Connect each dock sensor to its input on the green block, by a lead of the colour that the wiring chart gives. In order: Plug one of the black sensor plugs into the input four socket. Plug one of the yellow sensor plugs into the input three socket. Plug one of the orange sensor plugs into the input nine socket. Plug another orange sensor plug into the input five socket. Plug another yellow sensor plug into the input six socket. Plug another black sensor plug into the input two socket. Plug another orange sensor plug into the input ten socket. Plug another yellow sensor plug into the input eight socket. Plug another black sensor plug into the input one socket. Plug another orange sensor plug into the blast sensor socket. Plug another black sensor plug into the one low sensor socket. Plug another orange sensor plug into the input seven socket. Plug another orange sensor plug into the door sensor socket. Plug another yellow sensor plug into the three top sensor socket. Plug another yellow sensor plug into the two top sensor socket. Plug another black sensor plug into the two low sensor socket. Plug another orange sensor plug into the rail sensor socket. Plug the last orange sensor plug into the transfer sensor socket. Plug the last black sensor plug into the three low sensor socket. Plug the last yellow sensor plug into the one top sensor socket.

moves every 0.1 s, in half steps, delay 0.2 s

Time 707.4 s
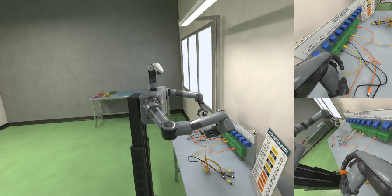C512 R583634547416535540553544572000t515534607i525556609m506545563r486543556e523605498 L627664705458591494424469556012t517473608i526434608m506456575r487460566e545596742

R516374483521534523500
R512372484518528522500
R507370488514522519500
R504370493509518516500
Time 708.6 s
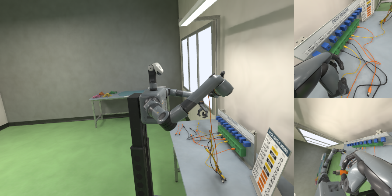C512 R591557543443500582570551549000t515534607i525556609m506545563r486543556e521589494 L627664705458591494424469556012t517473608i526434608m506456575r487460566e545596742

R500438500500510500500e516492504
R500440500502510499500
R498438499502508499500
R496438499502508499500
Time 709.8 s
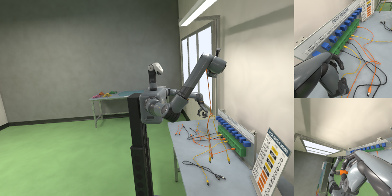C512 R591527543456498590577550539000t515534607i525556609m506545563r486543556e526578496 L627664705458591494424469556012t517473608i526434608m506456575r487460566e545596742

hold
hold
hold
hold
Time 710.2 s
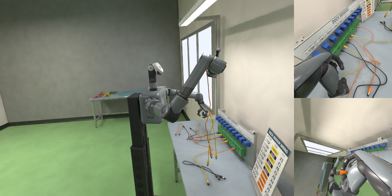C512 R591527543456497590577550539000t515534607i525556609m506545563r486543556e526578496 L627664705458591494424469556012t517473608i526434608m506456575r487460566e545596742

hold
hold
hold
hold
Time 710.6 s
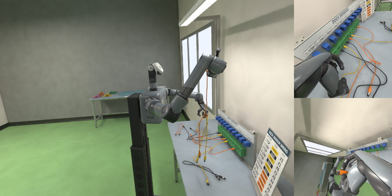C512 R591527543456497590577550539000t515534607i525556609m506545563r486543556e526578496 L627664705458591494424469556012t517473608i526434608m506456575r487460566e545596742

hold
hold
hold
hold
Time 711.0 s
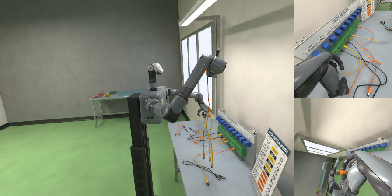C512 R591527543456497590577550539000t515534607i525556609m506545563r486543556e526578496 L627664705458591494424469556012t517473608i526434608m506456575r487460566e545596742

hold
hold
hold
hold
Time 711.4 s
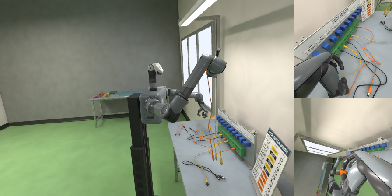C512 R591527543456497590577550539000t515534607i525556609m506545563r486543556e526578496 L627664705458591494424469556012t517473608i526434608m506456575r487460566e545596742

hold
hold
hold
hold
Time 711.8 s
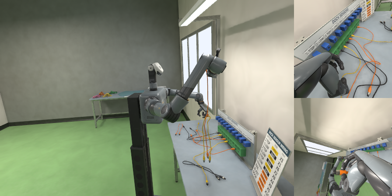C512 R591527543456497590577550539000t515534607i525556609m506545563r486543556e526578496 L627664705458591494424469556012t517473608i526434608m506456575r487460566e545596742

hold
hold
hold
hold
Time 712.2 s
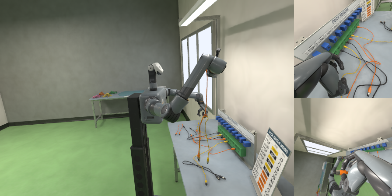C512 R591527543456497590577550539000t515534607i525556609m506545563r486543556e526578496 L627664705458591494424469556012t517473608i526434608m506456575r487460566e545596742

hold
hold
hold
hold
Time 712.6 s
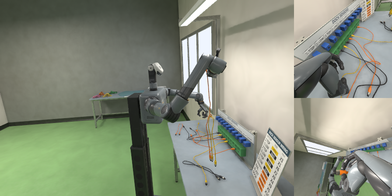C512 R591527543456497590577550539000t515534607i525556609m506545563r486543556e526578496 L627664705458591494424469556012t517473608i526434608m506456575r487460566e545596742

hold
hold
hold
hold
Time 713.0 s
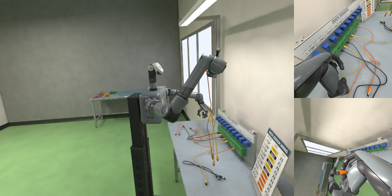C512 R591527543456497590577550539000t515534607i525556609m506545563r486543556e526578496 L627664705458591494424469556012t517473608i526434608m506456575r487460566e545596742

hold
hold
hold
hold
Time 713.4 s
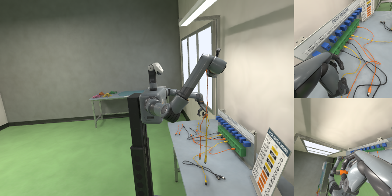C512 R591527543456497590577550539000t515534607i525556609m506545563r486543556e526578496 L627664705458591494424469556012t517473608i526434608m506456575r487460566e545596742

hold
hold
hold
hold
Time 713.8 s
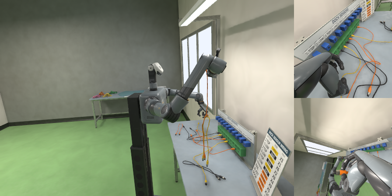C512 R591527543456497590577550539000t515534607i525556609m506545563r486543556e526578496 L627664705458591494424469556012t517473608i526434608m506456575r487460566e545596742

hold
hold
hold
hold
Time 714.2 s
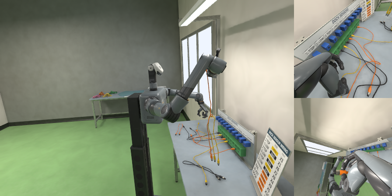C512 R591527543456497590577550539000t515534607i525556609m506545563r486543556e526578496 L627664705458591494424469556012t517473608i526434608m506456575r487460566e545596742

hold
hold
hold
hold
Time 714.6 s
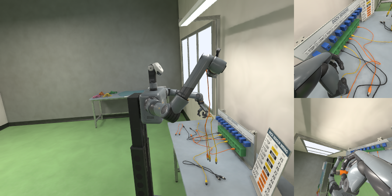C512 R591527543456497590577550539000t515534607i525556609m506545563r486543556e526578496 L627664705458591494424469556012t517473608i526434608m506456575r487460566e545596742

hold
hold
hold
hold
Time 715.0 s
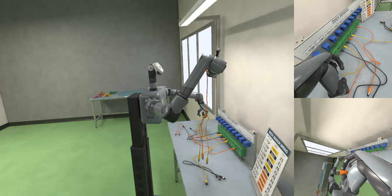C512 R591527543456497590577550539000t515534607i525556609m506545563r486543556e526578496 L627664705458591494424469556012t517473608i526434608m506456575r487460566e545596742

hold
hold
hold
hold
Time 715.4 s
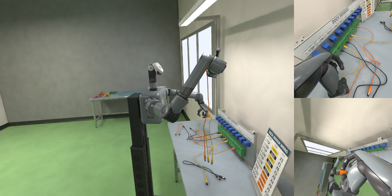C512 R591527543456497590577550539000t515534607i525556609m506545563r486543556e526578496 L627664705458591494424469556012t517473608i526434608m506456575r487460566e545596742

hold
hold
hold
hold
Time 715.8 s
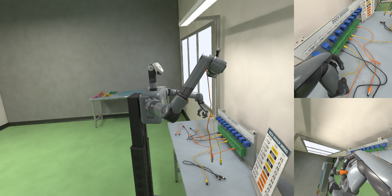C512 R591527543456497590577550539000t515534607i525556609m506545563r486543556e526578496 L627664705458591494424469556012t517473608i526434608m506456575r487460566e545596742

hold
hold
hold
hold
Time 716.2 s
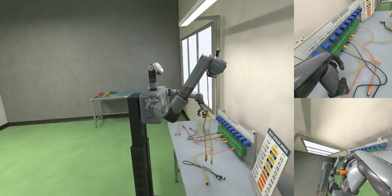C512 R591527543456497590577550539000t515534607i525556609m506545563r486543556e526578496 L627664705458591494424469556012t517473608i526434608m506456575r487460566e545596742

hold
hold
hold
hold
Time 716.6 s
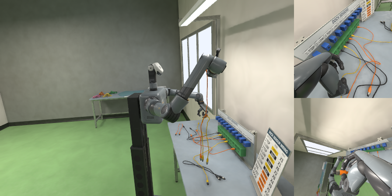C512 R591527543456497590577550539000t515534607i525556609m506545563r486543556e526578496 L627664705458591494424469556012t517473608i526434608m506456575r487460566e545596742

hold
hold
hold
hold
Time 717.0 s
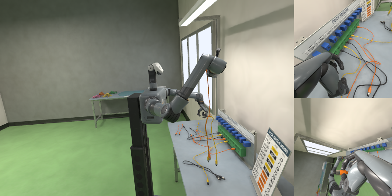C512 R591527543456497590577550539000t515534607i525556609m506545563r486543556e526578496 L627664705458591494424469556012t517473608i526434608m506456575r487460566e545596742

hold
hold
hold
hold
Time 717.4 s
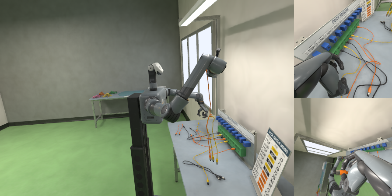C512 R591527543456497590577550539000t515534607i525556609m506545563r486543556e526578496 L627664705458591494424469556012t517473608i526434608m506456575r487460566e545596742

hold
hold
hold
hold
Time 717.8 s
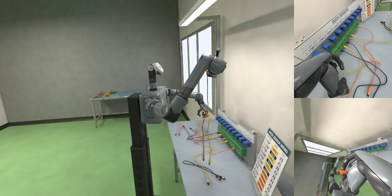C512 R591527543456497590577550539000t515534607i525556609m506545563r486543556e526578496 L627664705458591494424469556012t517473608i526434608m506456575r487460566e545596742

hold
Rt505512494i499488492
hold
hold
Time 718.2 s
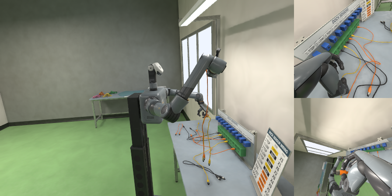C512 R591527543456497590577550539000t515534607i525556609m506545563r486543556e526578496 L627664705458591494424469556012t517473608i526434608m506456575r487460566e545596742

hold
hold
hold
hold
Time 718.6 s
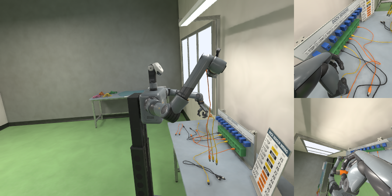C512 R591527543456497590577550539000t515534607i525556609m506545563r486543556e526578496 L627664705458591494424469556012t517473608i526434608m506456575r487460566e545596742

hold
hold
hold
hold
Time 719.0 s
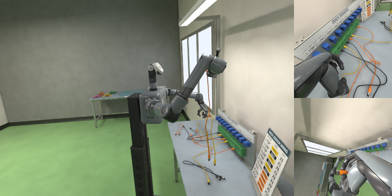C512 R591527543456497590577550539000t515534607i525556609m506545563r486543556e526578496 L627664705458591494424469556012t517473608i526434608m506456575r487460566e545596742

hold
hold
hold
hold
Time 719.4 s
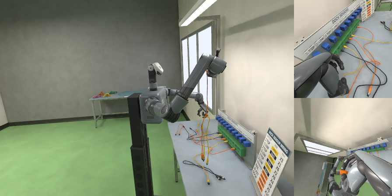C512 R591527543456497590577550539000t515534607i525556609m506545563r486543556e526578496 L627664705458591494424469556012t517473608i526434608m506456575r487460566e545596742

hold
hold
hold
hold
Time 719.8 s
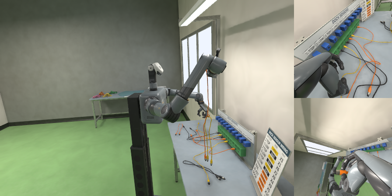C512 R591527543456497590577550539000t515534607i525556609m506545563r486543556e526578496 L627664705458591494424469556012t517473608i526434608m506456575r487460566e545596742

hold
hold
hold
hold
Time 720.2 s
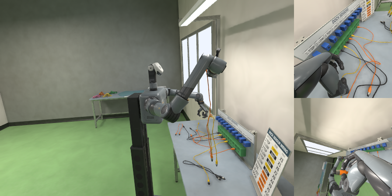C512 R591527543456497590577550539000t515534607i525556609m506545563r486543556e526578496 L627664705458591494424469556012t517473608i526434608m506456575r487460566e545596742

hold
hold
hold
hold
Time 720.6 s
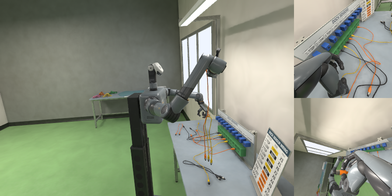C512 R591527543456497590577550539000t515534607i525556609m506545563r486543556e526578496 L627664705458591494424469556012t517473608i526434608m506456575r487460566e545596742

hold
hold
hold
hold
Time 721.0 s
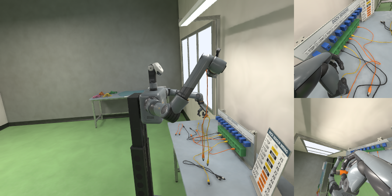C512 R591527543456497590577550539000t515534607i525556609m506545563r486543556e526578496 L627664705458591494424469556012t517473608i526434608m506456575r487460566e545596742

hold
hold
hold
hold
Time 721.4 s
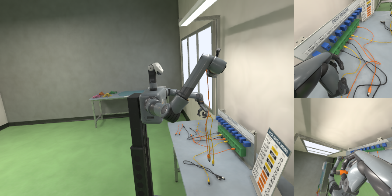C512 R591527543456497590577550539000t515534607i525556609m506545563r486543556e526578496 L627664705458591494424469556012t517473608i526434608m506456575r487460566e545596742

hold
hold
hold
hold
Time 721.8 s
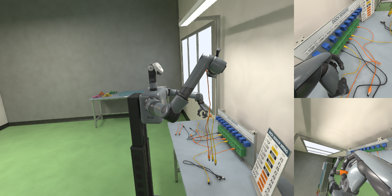C512 R591527543456497590577550539000t515534607i525556609m506545563r486543556e526578496 L627664705458591494424469556012t517473608i526434608m506456575r487460566e545596742

hold
R498500509498500501500
R497500519e509508502
R496500532496498501500e516516506
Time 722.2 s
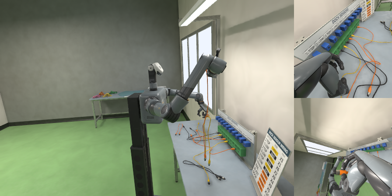C512 R591527543456498590577550539000t515534607i525556609m506545563r486543556e526578496 L627664705458591494424469556012t517473608i526434608m506456575r487460566e545596742

R497502542
R496502553496498501500
R495504564494496500500
R493502574492496500500
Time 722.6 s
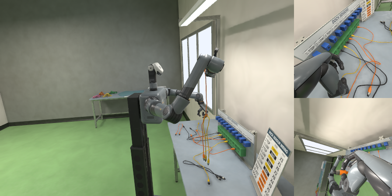C512 R590527551455499589576551539000t515534607i525556609m506545563r486543556e528580497 L627664705458591494424469556012t517473608i526434608m506456575r487460566e545596742

R492504583492496500500e530508512
R491506596493496498500e540510516
R491504604493494498500
R490506615493494498500
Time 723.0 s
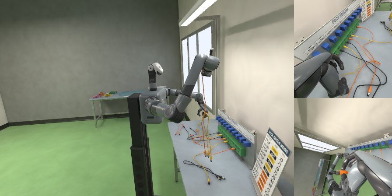C512 R588529567452505588575553538000t515534607i525556609m506545563r486543556e532581498 L627664705458591495424469556012t517473608i526434608m506456575r487460566e545596742

R489506627495494495500
R488506638496494495500
R486506647496492495500
R485508658500492494500
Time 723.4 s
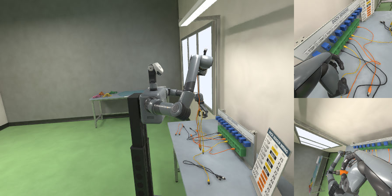C512 R586530593448510585575553540000t515534607i525556609m506545563r486543556e541579503 L627664705458591495424468556012t517473608i526434608m506456575r487460566e545596742

R485508664504494493500
R486508659506496492500
R487506649508496492500e549464565
R488506636510498491500e543468567
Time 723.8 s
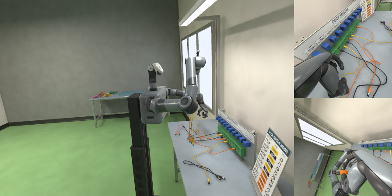C512 R583532628443513581575549545000t515534607i525556609m506545563r486543556e555574515 L627664705458591495424468556012t517473608i526434608m506456575r487460566e545596742

R489506625510498491500e537468569
R488504615508498492500e531470568
R490504606506500492500
R493504597504500493500
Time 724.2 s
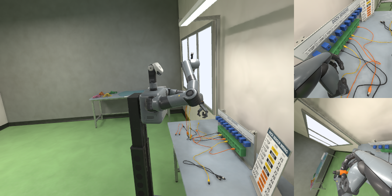C512 R580533657440512579576541551000t515534607i525556609m506545563r486543556e565567530 L627664705458591494424469556012t517473608i526434608m506456575r487460566e545596742

R495504586504500493500
R495504574504500493500
R497502563504500493500
R498502552502500493500
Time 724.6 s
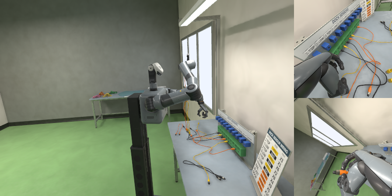C512 R578535678439514578577535553000t515534607i525556609m506545563r486543556e570562545 L627665705458591494424469556012t517473608i526434608m506456575r487460566e545596742

R497502542500500494500
R498500532501500496500
R500504516
R513530480499504498500
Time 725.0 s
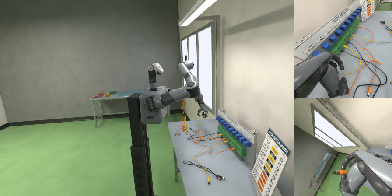C512 R577535689439516578578530555000t515534607i525556609m506545563r486543556e572559555 L627664705458591494424469556012t517473608i526434608m506456575r487460566e545596742

R529556438499508498500
R538566405499510496500e489542406
R542566387498512494500e475540393
R543558383498518492500
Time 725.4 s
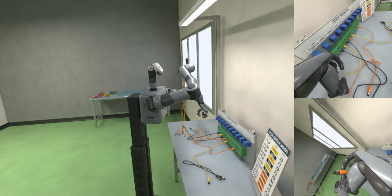C512 R581543682443517580580529552000t515534607i525556609m506545563r486543556e572562550 L627665705458591494424469557012t517473608i526434608m506456575r487460566e545596742

R543552383497522490500
R543548385497526490500
R548550387498528492500
R550556389496530495500
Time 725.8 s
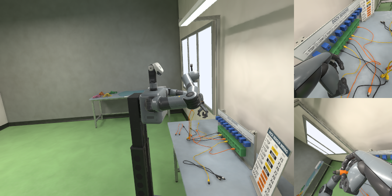C512 R591556657456521588589525539000t515534607i525556609m506545563r486543556e564571526 L627664705458591494424469557012t517473608i526434608m506456575r487460566e545596742

R551564393497532497500
R551574399496534501500
R548582404495534505500
R544590411496534509500
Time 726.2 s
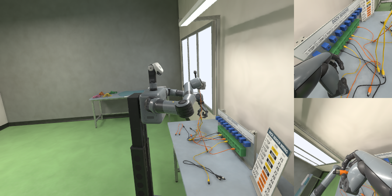C512 R602569633479524595596522516000t515534607i525556609m506545563r486543556e549578508 L627664705458591494424469556012t517473608i526434608m506456575r487460566e545596742

R542596418495536512500e446538471 Le502500499
R539602423492536517500
R538604427489536520500
R537608432487538522500
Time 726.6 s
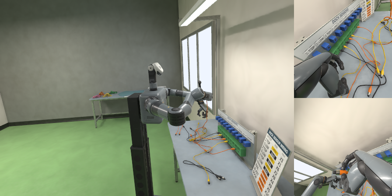C512 R613589614503527596595529489000t515534607i525556609m506545563r486543556e535586500 L627664705458591494424469556012t517473608i526434608m506456575r487460566e545596742

R536610434488540526500
R535612439489540528500e497536505
R532614443488540530500e506528507
R525618448489540534500
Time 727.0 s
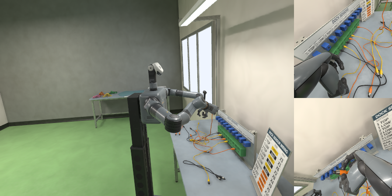C512 R621613599524537590581543461000t515534607i525556609m506545563r486543556e529595498 L627664705458591494424469556012t517473608i526434608m506456575r487460566e545596742

R518622453490540538500
R510624462489538542500
R504626470490536546500e539528529
R504628476490536546500e545528535
